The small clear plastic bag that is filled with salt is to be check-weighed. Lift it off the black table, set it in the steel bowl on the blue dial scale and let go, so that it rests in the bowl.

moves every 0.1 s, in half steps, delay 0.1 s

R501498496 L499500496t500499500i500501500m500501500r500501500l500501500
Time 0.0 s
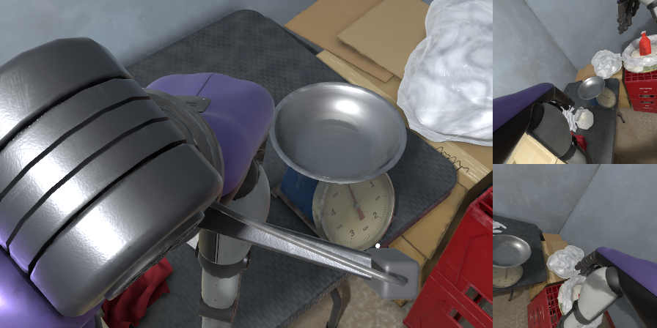C554 R614617356500600500512500599168t526482716i537682718m507683719r478684713l451681680e725556277 L494621318500600500488500401168t526518716i537318718m507317719r478316713l451319680e406616228

L494506507500502500500t500496501i500505501m500505500r500505500l500503502
L490516522500508500500t500491501i500507501l500506503
L485526542500514500500i500507501m500505500r500505500
L481534557500518498500i500504500m500505500r500505500
L478540569502520499500t500498500i500501500m500501500r500505500l500501501
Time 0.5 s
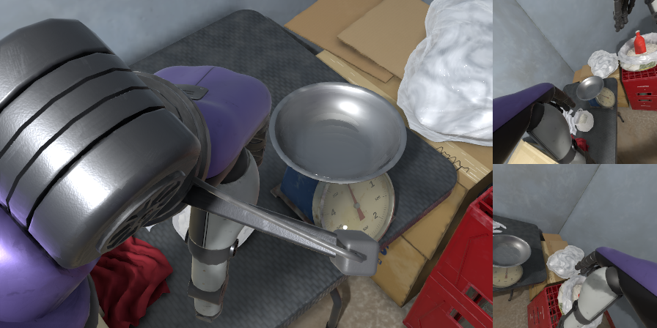C554 R614617355500600500512500599168t526482716i537682718m507683719r478684713l451681680e725556277 L493625325499600499480498402158t527509717i537327720m507323719r478322713l451326683e406618229

L476546577504524499500t499500500m500503500l501502501
L475548582504524499500t500501500l500501500
L476552587504524499500
L476552587506524500500l500499500
L476550587508524500500l501503502
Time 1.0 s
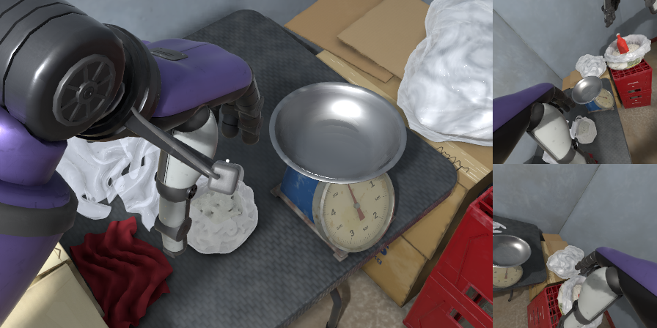C554 R614617355500600500512500599168t526482716i537682718m507683719r478684713l451681680e725556277 L487637345500600497458497409157t526510717i537327720m507327719r478326713l451327684e410628236

L474548584508524500500l500501501
L476550587508524500500l500499500
L476554585508522502500
L477558583508522502500
L481562576508520502500
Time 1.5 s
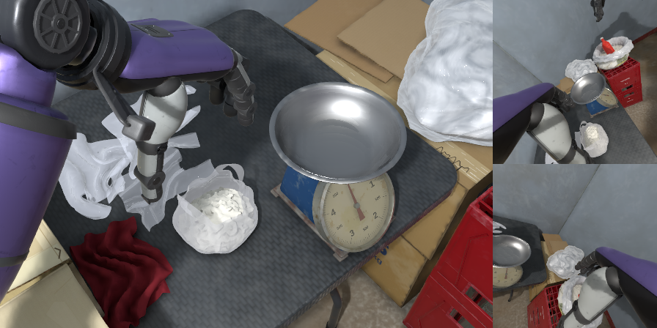C554 R614618356500600500512500599168t526482716i537682718m507683719r478684713l451681680e725556277 L480653371501600497434498425157t526510717i537327720m507327719r478326713l451327684e420638250

L483572566507514504500
L486582556507506504500
L487590544
L490588532
L492580525
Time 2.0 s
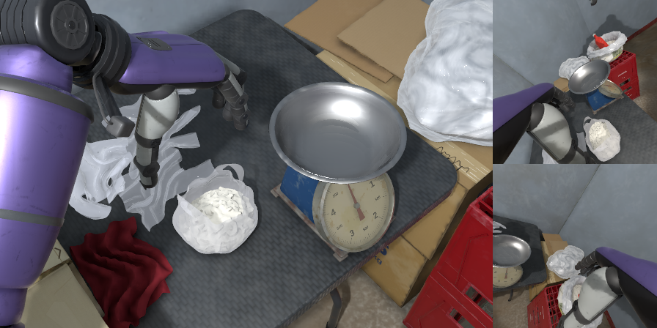C554 R614618356500600500512500599168t526482716i537682718m507683719r478684713l451681680e725556277 L476675387501600497426499433157t526510717i537327720m507327719r478326713l451326684e430645260

L495564519
L497550514
L497530505
L498512500
hold
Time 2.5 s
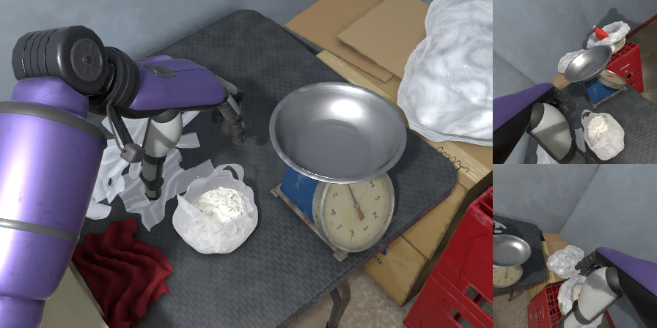C554 R614618356500600500512500599168t526482716i537682718m507683719r478684713l451681680e725556277 L475689392500600499427499432157t526510717i537327720m507327719r478326713l451326684e432651260

hold
hold
hold
L499498498
L499496496
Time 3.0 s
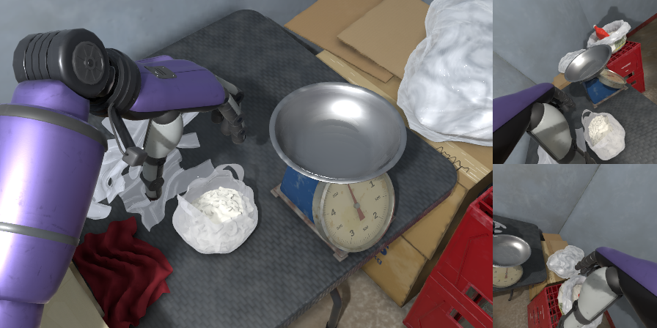C554 R614618356500600500512500599168t526482716i537682718m507683719r478684713l451681680e725556277 L475689392500600500427500432157t526510717i537327720m507327719r478326713l451326684e431652259

hold
hold
L499502498
L500516498
L501534496
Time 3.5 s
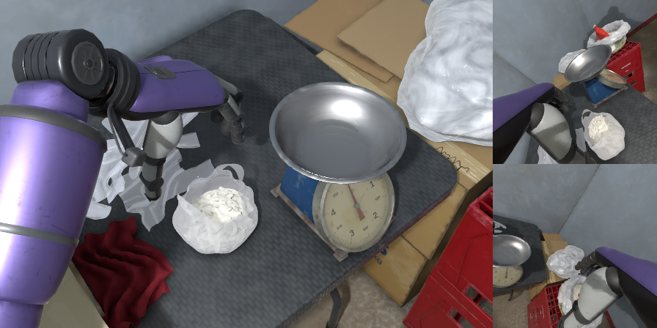C554 R614617355500600500512500599168t526482716i537682718m507683719r478684713l451681680e725556277 L475689392500600500427500432157t526510717i537327720m507327719r478326713l451326684e431652259

L501554494
L501566494
L504570493
L507566489
L509558488
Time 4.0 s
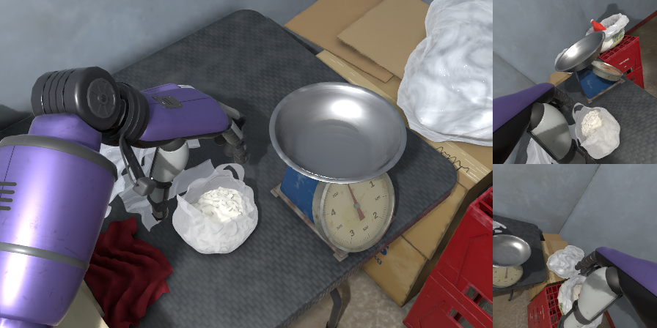C554 R614618356500600500512500599168t526482716i537682718m507683719r478684713l451681680e725556277 L475704391500600500427500432157t526510717i537327720m507327719r478326713l451326684e432657256

L508552485t500495500i500503500m500504500r500504500l500497499
L507540489t500494500i500504500m500505500r500505500
L504528491t500494500i500504500m500505500r500505500
L503512495t500494500i500504500m500505500r500505500
Lt500494500i500504500m500505500r500505500
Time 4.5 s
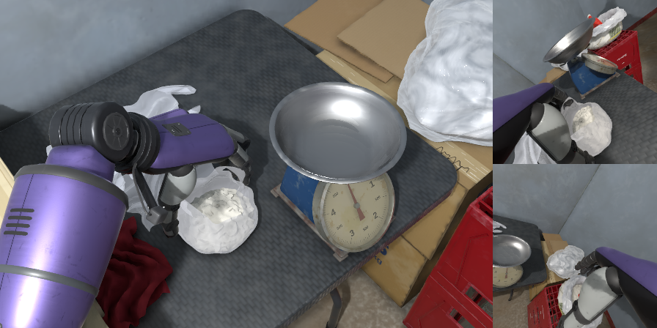C554 R614618356500600500512500599168t526482716i537682718m507683719r478684713l451681680e725556277 L477717389500600500427500432145t527503718i537331720m507332719r478332713l451323682e432663252

Lt500494500i500504500m500505500r500505500
Lt500495500i500503500m500505500r500505500l500497499
Lt500495500i500504500m500505500r500505500
L499498498t500495500m500505500r500505500
Lt500495500i500504500m500505500r500505500
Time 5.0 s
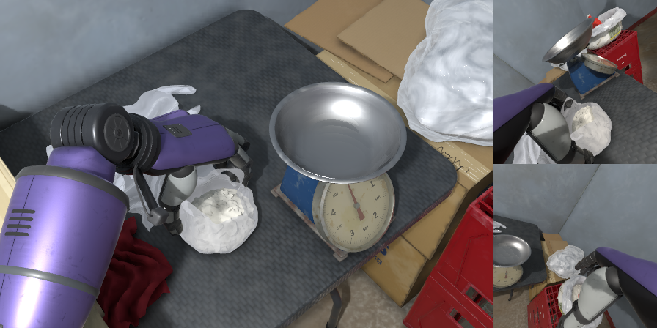C554 R614617355500600500512500599168t526482716i537682718m507683719r478684713l451681680e725556277 L478717389500600500427500432130t527495718i536337720m507340719r478339713l451322681e432663251

Lt500495500i500504500m500505500r500505500
Lt500495500m500505500r500505500
Lt499496500i500504500m500505500r500505500
Lt499496500i500504500m500505500r500505500
Lt500496500i500504500m500505500r500505500
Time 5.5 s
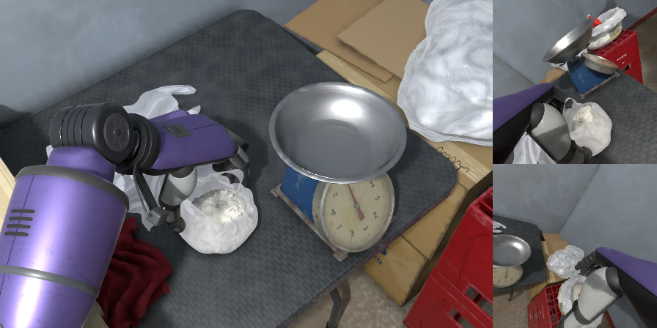C554 R614618355500600500512500599168t526482716i537682718m507683719r478684713l451681680e725556277 L477717389500600500427500432114t526487717i536344720m507348719r479348713l451322682e432663251

Lt500496500i500504500m500505500r500505500
Lt500496500i500504500m500505500r500505500
Lt500497500i500504500m500505500r500505500
Lt500497500i501504500m500505500r500505500
Lt500497500i501504500m500505500r500505500
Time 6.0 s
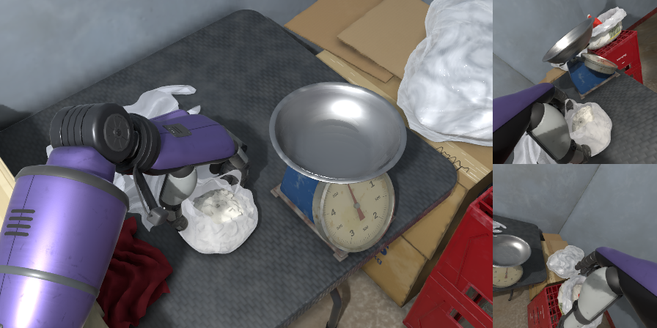C554 R614618355500600500512500599168t526482716i537682718m507683719r478684713l451681680e725556277 L477717389500600500427500432102t526481717i536350720m507356719r479356713l451322682e432663251

Lt500497500i500504500m500505500r500505500
Lt500497500i500505500m500505500r499505500
Lt500497500i500505500m499505500r499505500
Lt500497500i500505500m499505500r500505500
Lt500497500i500505500m500505500r500505500
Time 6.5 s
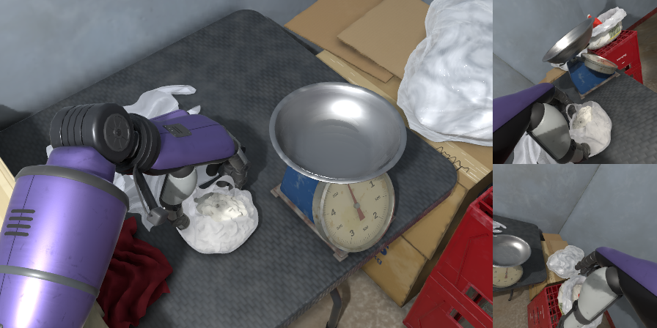C554 R614618355500600500512500599168t526482716i537682718m507683719r478684713l451681680e725556277 L477717389500600500427500432090t526477717i537358720m507364719r478364713l451322682e432663251

Lt500497500i500505500m500505500r500505500
Lt500497500i500505500m500505500r500505500
Li500505500m500505500r500505500
Lt500497500i500506500m500505500r500505500
Lt500497500i500506500m500505500r500505500
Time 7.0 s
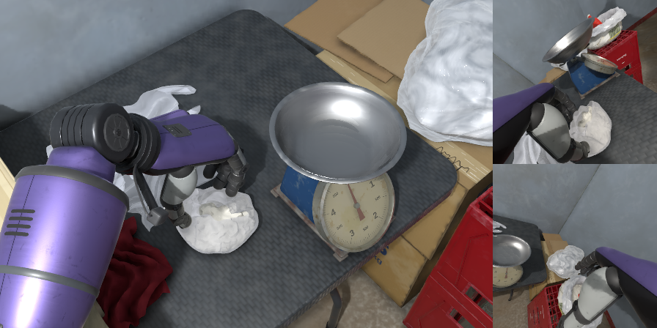C554 R614618355500600500512500599168t526482716i537682718m507683719r478684713l451681680e725556277 L477717389500600500427500432078t526473717i537366720m507372719r478372713l451322682e432663251

Lt500497500i500506500m500505500r500505500
Lt500497500i500506500m500505500r500505500
Lt500497500i500506500m500506500r500505500
Lt500497500i500506500m500505500r500505500
Lt500497500i500506500m500505500r500505500
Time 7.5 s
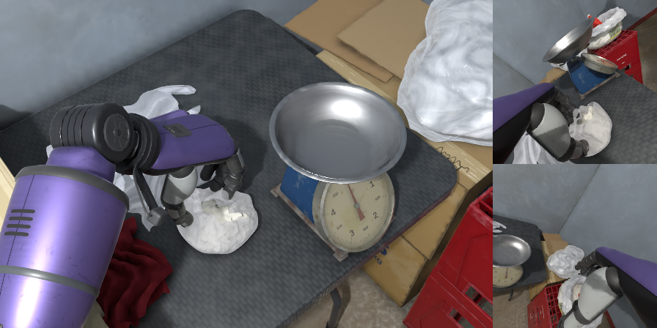C554 R614618355500600500512500599168t526482716i537682718m507683719r478684713l451681680e725556277 L477717389500600500427500432064t526469718i537376720m507380719r478380713l451322682e432663251

Lt500497500i500506500m500505500r500504500
Lt500497500i500506500m500505500r500504500
Lt500497500i500506500m500506500r500504500
Lt500496500i500506500m500506500r499504500
Li500507500m500506500r499504500
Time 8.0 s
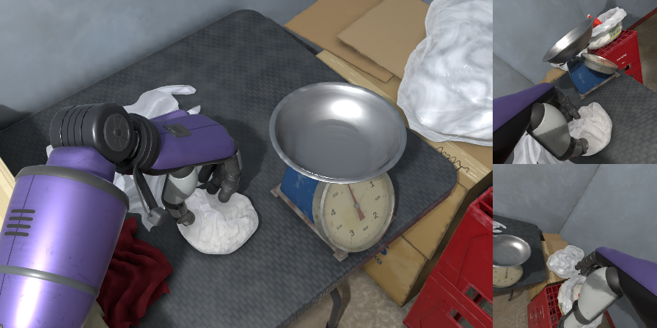C554 R614618355500600500512500599168t526482716i537682718m507683719r478684713l451681680e725556277 L477717389500600500427500432051t527465718i537385720m507389720r479387713l451322682e432663251

Lt500496500i500507500m500506500r500504500
Lt500496500i500507500m500506500r500505500
Lt500496500i500507499m500506500r500505500
Lt499496500i500508499m500506500r500505500
Lt499496500i500507500m500506500r500505500
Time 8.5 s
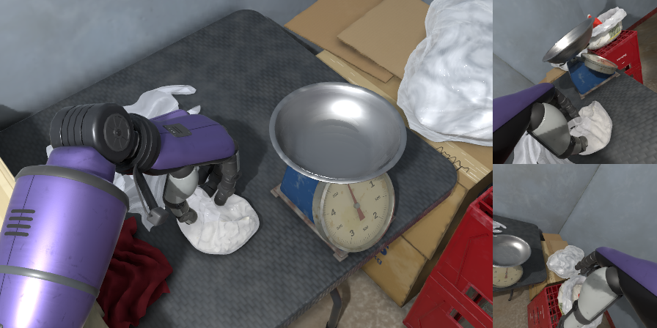C554 R614618355500600500512500599168t526482716i537682718m507683719r478684713l451681680e725556277 L477717389500600500427500432036t527459718i537395720m507399720r478394713l451322682e432663251

Lt500495500i500506500m500506500r500505500
Lt500495500i500507500m500506500r500505500
Lt500495500i500508500m500506500r500505500
Lt500495500i500508499m500506499r500505500
Lt499495500i500509499m500505500r500505500
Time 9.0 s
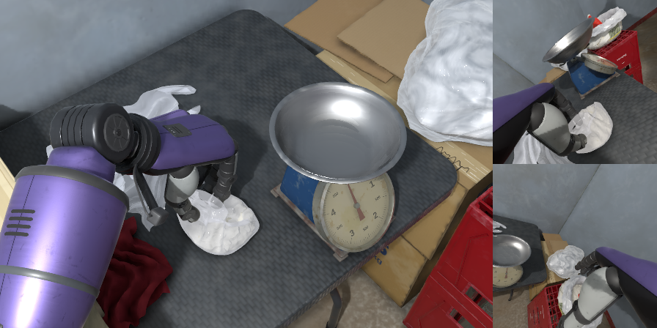C554 R614618355500600500512500599168t526482716i537682718m507683719r478684713l451681680e725556277 L478717389500600500427500432020t527453718i537404721m507408720r478402713l451322682e432663251

Lt499494500m500503500r500505500
Lt499494500i500506499r500505500
Lt500494500r500505500
Lt500493499r500504500
Lt500493499
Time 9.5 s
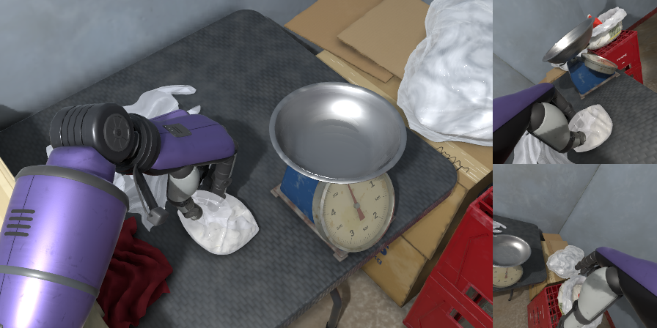C554 R614617355500600500512500599168t526482716i537682718m507683719r478684713l451681680e725556277 L477717389500600500427500432008t527446718i537411720m507412720r478411713l451322682e432663251

Lt499493499
hold
Lt499495500
Lt500495500
Lt500495500
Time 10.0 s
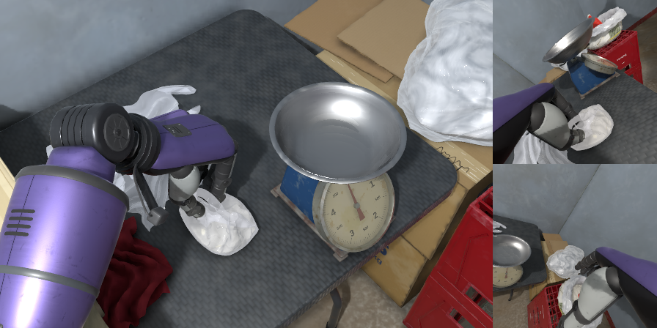C554 R614617355500600500512500599168t526482716i537682718m507683719r478684713l451681680e725556277 L477717389500600500427500432001t526440718i537412720m507412720r478412713l451322682e432663251

Lt500494499
Lt500493499
Lt500497499l500501500
Lt501489496i499508497m500503498
L499496498t502481493i498512495m500505497l500502501
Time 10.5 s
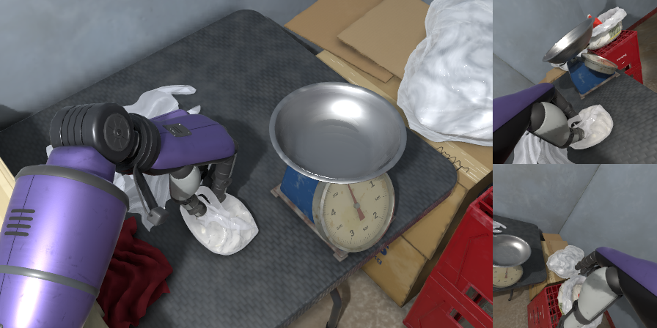C554 R614617355500600500512500599168t526482716i537682718m507683719r478684713l451681680e725556277 L477717389500600500427500432000t526437718i537410720m507412720r478412713l451323682e432663252

L499482498t502475491i498515494m501506497l499503502
L500466498t503477492l499503502
L500448498l500501501e513482532
L500436498l500501500
L499428498l500501500
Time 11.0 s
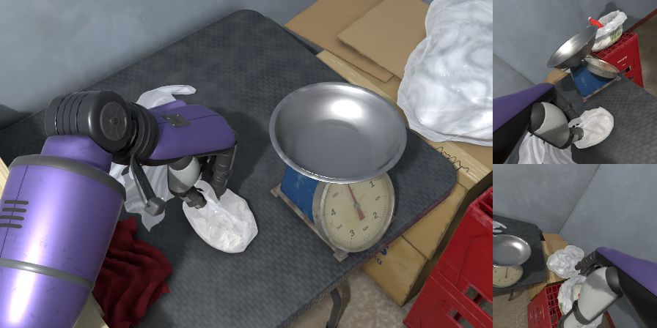C554 R614618356500600500512500599168t526482716i537682718m507683719r478684713l451681680e725556277 L478711389500600500427500432000t526434717i537411720m508415718r478412713l451331686e431660252

L499430498l500504502
L499436498500502498500l501515505
L499448498
L499470498l500508503
Ll500503501
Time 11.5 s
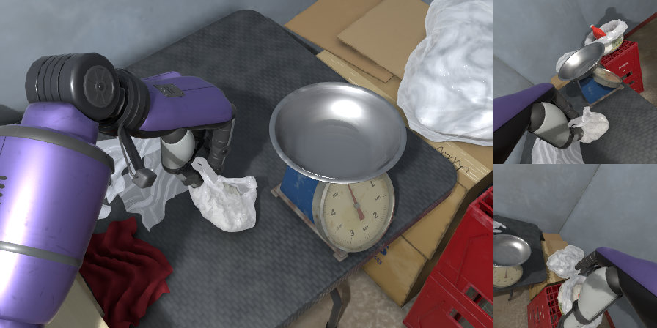C554 R614618355500600500512500599168t526482716i537682718m507683719r478684713l451681680e725556277 L478694389500600501426500432000t526433717i537410720m508414719r478412713l452346691e430654255

L499498498l500501500
Ll500499500
Ll500499500
hold
Ll501499500
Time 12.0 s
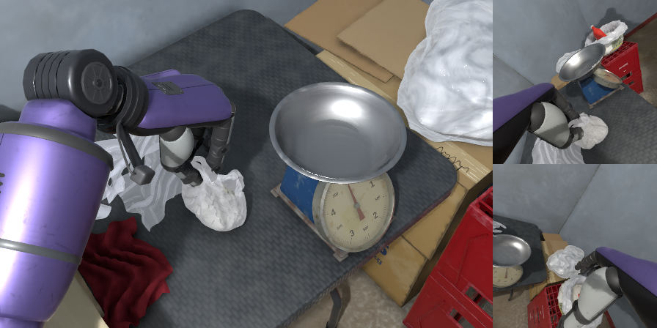C554 R614617355500600500512500599168t526482716i537682718m507683719r478684713l451681680e725556277 L477693389500600500426500432000t526433717i537410720m508414718r478413713l451347692e430654255

hold
hold
Ll501499500
Ll501501500
Ll501501500
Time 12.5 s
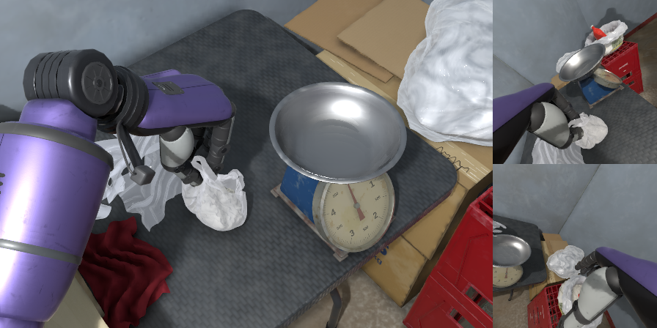C554 R614617356500600500512500599168t526482716i537682718m507683719r478684713l451681680e725556277 L477694389500600500426500432000t526433717i537410720m508414718r478413713l451343691e430654255

Lt503479493
hold
hold
hold
hold
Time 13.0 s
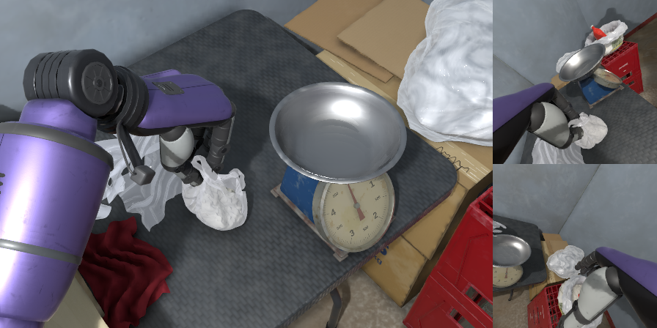C554 R614618356500600500512500599168t526482716i537682718m507683719r478684713l451681680e725556277 L477694389500600500426500432000t526433717i537410720m508414719r479413712l451348692e430654255

hold
hold
hold
hold
hold
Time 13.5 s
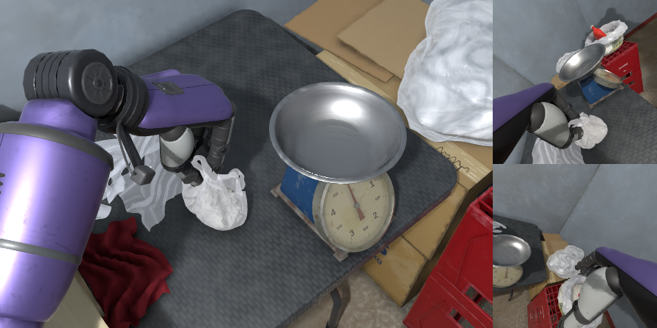C554 R614618356500600500512500599168t526482716i537682718m507683719r478684713l451681680e725556277 L477694389500600500426500432000t526433717i537410720m508414719r479413712l451348692e430654255

hold
hold
hold
hold
hold
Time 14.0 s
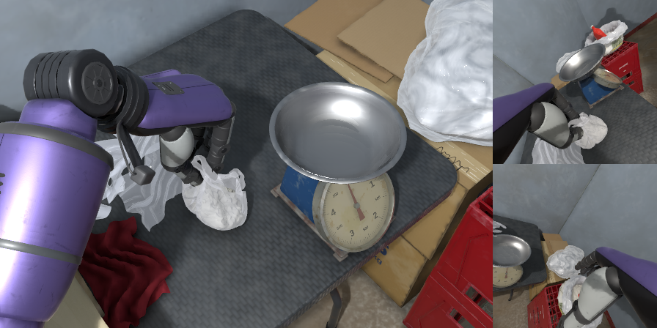C554 R614618356500600500512500599168t526482716i537682718m507683719r478684713l451681680e725556277 L477694389500600500426500432000t525433716i537410720m508414719r479413712l451348692e430654255

hold
hold
hold
hold
hold
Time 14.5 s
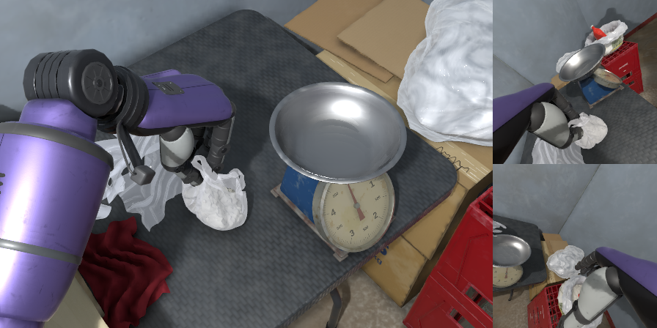C554 R614618356500600500512500599168t526482716i537682718m507683719r478684713l451681680e725556277 L477694389500600500426500432000t525432716i537410720m508414719r479413712l451348692e430654255

hold
hold
hold
hold
hold
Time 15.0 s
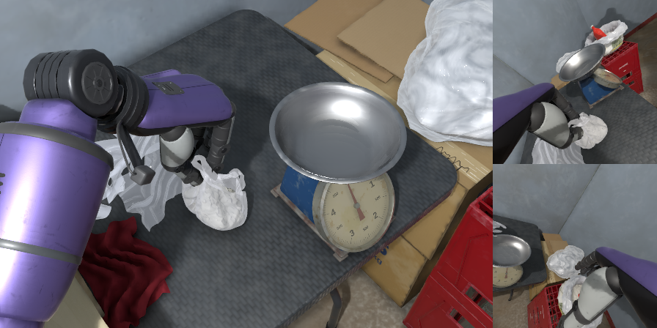C554 R614618356500600500512500599168t526482716i537682718m507683719r478684713l451681680e725556277 L477694389500600500426500432000t525432716i537410720m508414719r479413712l451348692e430654255

hold
hold
hold
hold
hold
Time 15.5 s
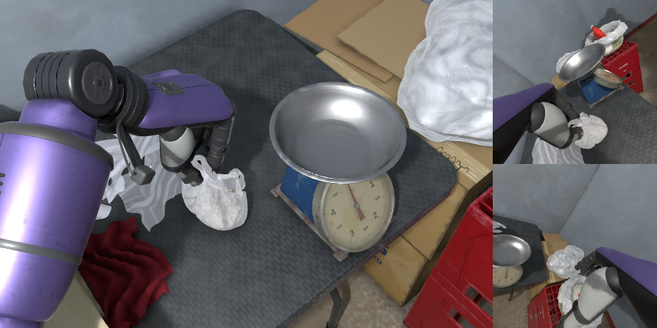C554 R614618356500600500512500599168t526482716i537682718m507683719r478684713l451681680e725556277 L477694389500600500426500432000t525432716i537410720m508413719r479413712l451348692e430654255

hold
hold
hold
L499504498500498500500
L499510496
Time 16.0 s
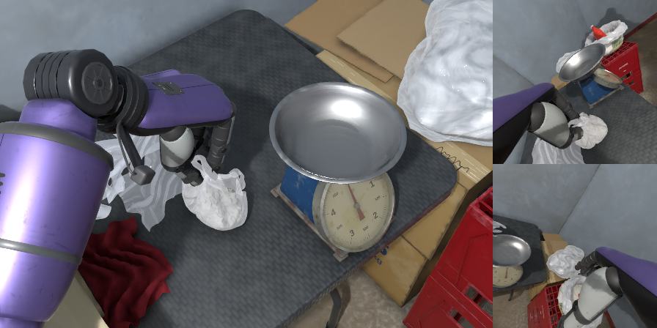C554 R614618356500600500512500599168t526482716i537682718m507683719r478684713l451681680e725556277 L477694389500600500426500432000t525432716i537410720m508413719r479413712l451348692e430654255

L497516495
L495518495
L495518495
L499516496i498515494l501497499
L502512500t503487495i499508496m500500498r499495500l500507502
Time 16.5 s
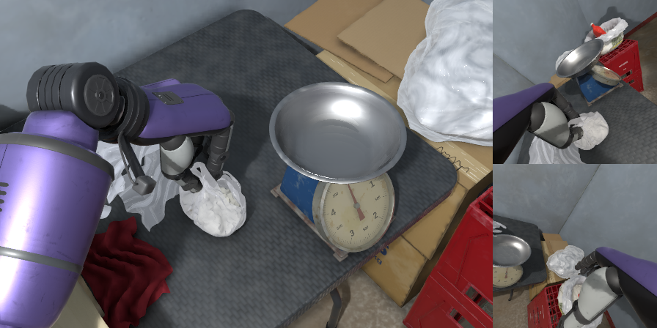C554 R614618355500600500512500599168t526482716i537682718m507683719r478684713l451681680e725556277 L477699388500600500427500432000t525432716i537410720m508413719r479413712l451348692e430656254

L505506503t502494499i499497500m499494500r499490501l499530503
L510502509t501510501i499486499m500487499r499483501l502536499
L513500514t501506502i499492499m500489501r500495500l502533497
L514498516t500515502i500483500m500485501r501494500l501509496
L514498516t500505501i500495500m500493501r501495500l500503498
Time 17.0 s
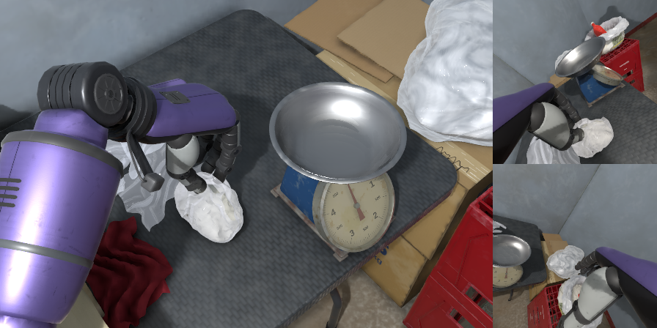C554 R614617355500600500512500599168t526482716i537682718m507683719r478684713l451681680e725556277 L479701391500600500427500432012t526438717i536399719m507400719r478401713l452390693e432657256

L517498515t500511500i500490500m500488500r500488500l500491499
L517498515t500502500i500499500m500497500r500493500l500497500
L515496512t500509500i500491500m500490500r500488500l500491500
L512498509t500515500i500485500m500485500r500486500l500485500
L507498504t500523500i500481500m500484500r500477500l501480500
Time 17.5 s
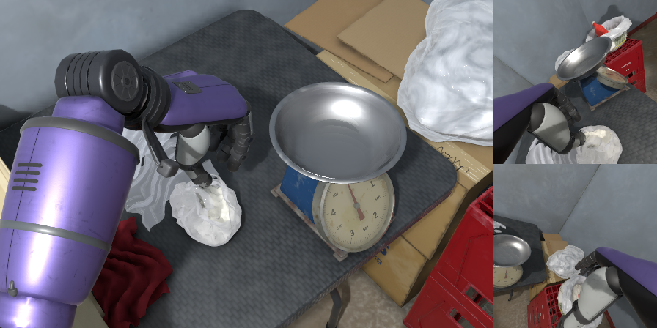C554 R614618356500600500512500599168t526482716i537682718m507683719r478684713l451681680e725556277 L483701396500600499427500432033t526448718i536388720m507388719r478388713l452384691e436657262

Lt500526500i500477500m500482500r500482500l501480500
Lt500526500i500474500m500480501r500476500l500475500
Lt500520500i500478500m500479501r500480500l500480499
Lm500482500r500484500l500489499
Lm500490499l500496499
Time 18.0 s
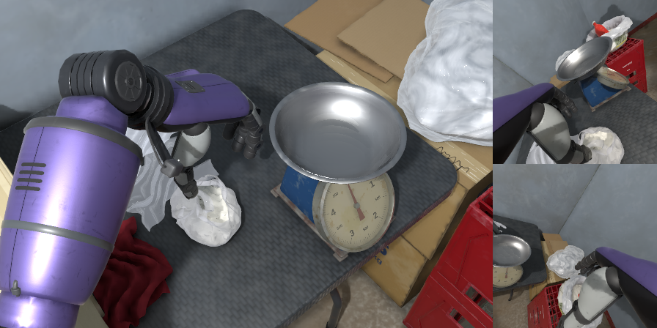C554 R614617355500600500512500599168t526482716i537682718m507683719r478684713l451681680e725556277 L484701396500600500427500432111t526488718i537348720m507353720r478350713l452344691e437657262

hold
hold
hold
hold
hold
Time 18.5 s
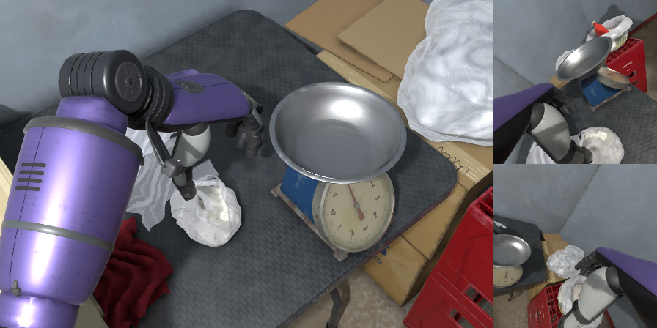C554 R614618355500600500512500599168t526482716i537682718m507683719r478684713l451681680e725556277 L484701396500600500427500432117t526490718i537346720m507346719r478346713l452344691e437657262

L490498489502500499500t500502500i500498500m500498500r500497500l500496499
L483498479503500497500t500511500i500489500m500489500r500489500l500489496
L478504474506498493500t500512500i500488500m500488500r500488500l500489496
L479512476506498491500
L482524481504500493500
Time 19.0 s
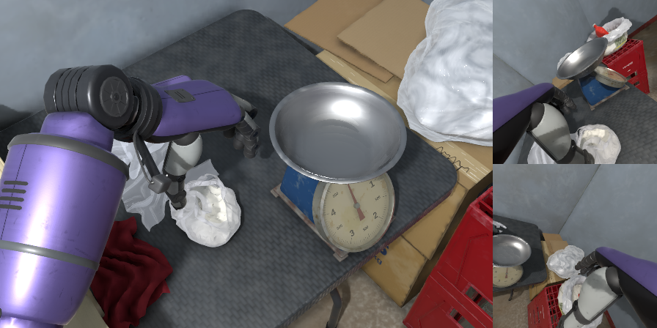C554 R614617355500600500512500599168t526482716i537682718m507683719r478684713l451681680e725556277 L481701393503600504427505431140t526501718i537335720m507335719r478334713l452333687e433658256

L488534489504500493500
L494538492
L497540495499500498500
L499534498
L500528498500500500500t501497500i500503500m500504500r500503500l499504502
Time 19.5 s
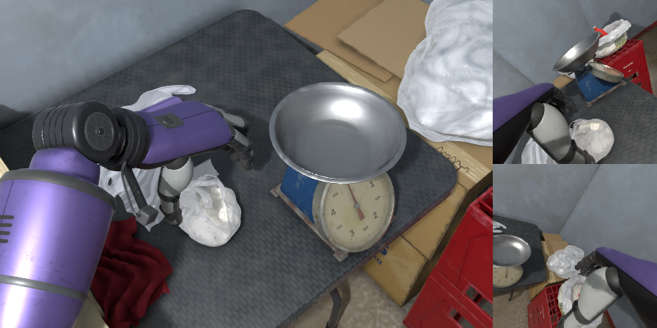C554 R614617355500600500512500599168t526482716i537682718m507683719r478684713l451681680e725556277 L479710391508599507428511432142t526503718i537334720m507334719r478333713l452334687e430663249

L500520498t501489500i500511500m500512500r500511500l500512504
L501514496m500512500l500512503
L499506496t500490500i500510500m500512500r500511500l500512501
Lt499490500i500511500m500512500r500511500l499505498
Lt499490500i500511500m500512500r500511500l499503498
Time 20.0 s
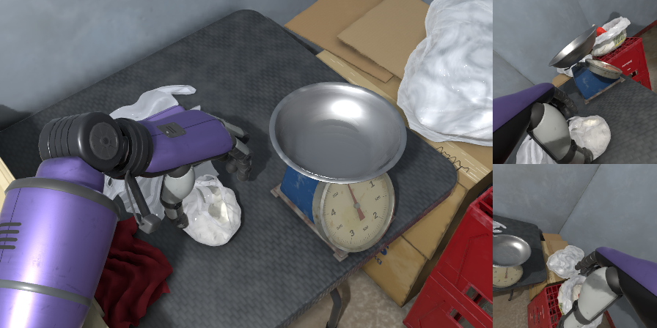C554 R614618356500600500512500599168t526482716i537682718m507683719r478684713l451681680e725556277 L479715391508599507428511432115t527490718i537347720m507349719r478347713l453354693e431665249

Lt500491500i500511500m500512500r500512500l499507499
Lt500491500i500511500m500512500r500512500l500511500
Lt500490500i500512500m500512500r500512500l500511500
Lt500490500i500512500m500512500r500512500l500511500
Lt500490500i500513500m500512500r500513500l500511500
